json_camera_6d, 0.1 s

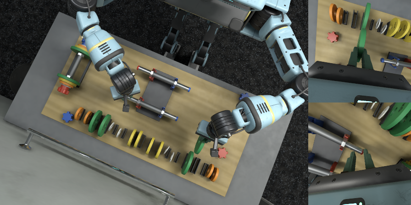R -120 -26 1030, -5 25 97, -95 29 -13, 23. L 205 150 962, -12 39 91, -91 -41 6, 13. Base. Camera 1160, -1 -12 -99
{"right": {"position": [-0.120, -0.026, 1.030], "rotation": [0.312, 0.923, -0.224, -0.949, 0.290, -0.127], "gripper": 0.023}, "left": {"position": [0.205, 0.150, 0.962], "rotation": [-0.392, 0.827, -0.403, -0.912, -0.406, 0.056], "gripper": 0.013}, "base": [0.000, 0.000, 0.000]}

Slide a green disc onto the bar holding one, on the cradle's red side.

{"right": {"position": [-0.165, -0.001, 1.022], "rotation": [0.090, 0.953, -0.289, -0.993, 0.065, -0.095], "gripper": 0.023}, "left": {"position": [0.182, 0.120, 0.981], "rotation": [-0.390, 0.823, -0.414, -0.912, -0.406, 0.051], "gripper": 0.000}, "base": [0.000, 0.000, 0.000]}
